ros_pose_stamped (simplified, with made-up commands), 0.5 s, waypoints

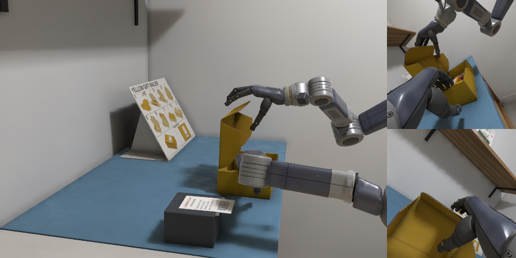R 659 -42 1036, 67 -1 -74, 74 -1 67, 91, tips 15 -6 125, 21 99 126, 4 100 125, -13 100 121, -27 98 105. L 591 100 883, 7 -60 -79, -14 78 -61, 51, tips 15 -14 124, 21 -80 126, 4 -80 125, -13 -80 122, -27 -82 109. Base. Camera 489 1181 1253, 25 -95 -21, -97 -25 1
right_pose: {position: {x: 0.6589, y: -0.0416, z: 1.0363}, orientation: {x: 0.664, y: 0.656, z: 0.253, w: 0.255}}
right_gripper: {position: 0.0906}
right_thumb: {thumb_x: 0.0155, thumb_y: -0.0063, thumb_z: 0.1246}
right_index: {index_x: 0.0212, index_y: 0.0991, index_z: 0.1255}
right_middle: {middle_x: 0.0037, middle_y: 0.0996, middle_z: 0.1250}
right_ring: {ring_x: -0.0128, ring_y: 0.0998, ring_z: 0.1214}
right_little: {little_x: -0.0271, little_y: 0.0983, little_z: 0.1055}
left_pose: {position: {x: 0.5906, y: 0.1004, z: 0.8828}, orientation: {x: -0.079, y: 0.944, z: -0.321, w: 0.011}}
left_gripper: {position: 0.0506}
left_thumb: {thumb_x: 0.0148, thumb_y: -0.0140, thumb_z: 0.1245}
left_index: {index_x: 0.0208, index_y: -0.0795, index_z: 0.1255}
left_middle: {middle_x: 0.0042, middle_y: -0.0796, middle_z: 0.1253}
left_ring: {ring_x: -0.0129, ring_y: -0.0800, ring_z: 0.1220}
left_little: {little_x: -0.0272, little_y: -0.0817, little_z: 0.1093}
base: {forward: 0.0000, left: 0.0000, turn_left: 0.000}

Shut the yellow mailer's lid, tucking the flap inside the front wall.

right_pose: {position: {x: 0.6611, y: -0.0870, z: 1.0349}, orientation: {x: 0.662, y: 0.693, z: 0.187, w: 0.216}}
right_gripper: {position: 0.0905}
right_thumb: {thumb_x: 0.0154, thumb_y: -0.0061, thumb_z: 0.1246}
right_index: {index_x: 0.0208, index_y: 0.0985, index_z: 0.1255}
right_middle: {middle_x: 0.0038, middle_y: 0.0997, middle_z: 0.1249}
right_ring: {ring_x: -0.0128, ring_y: 0.0999, ring_z: 0.1213}
right_little: {little_x: -0.0275, little_y: 0.1000, little_z: 0.1051}
left_pose: {position: {x: 0.5898, y: 0.1005, z: 0.8736}, orientation: {x: -0.079, y: 0.947, z: -0.311, w: 0.005}}
left_gripper: {position: 0.0354}
left_thumb: {thumb_x: 0.0149, thumb_y: -0.0143, thumb_z: 0.1236}
left_index: {index_x: 0.0207, index_y: -0.0761, index_z: 0.1252}
left_middle: {middle_x: 0.0049, middle_y: -0.0703, middle_z: 0.1249}
left_ring: {ring_x: -0.0129, ring_y: -0.0799, ring_z: 0.1220}
left_little: {little_x: -0.0272, little_y: -0.0816, little_z: 0.1094}
base: {forward: 0.0001, left: 0.0000, turn_left: 0.000}
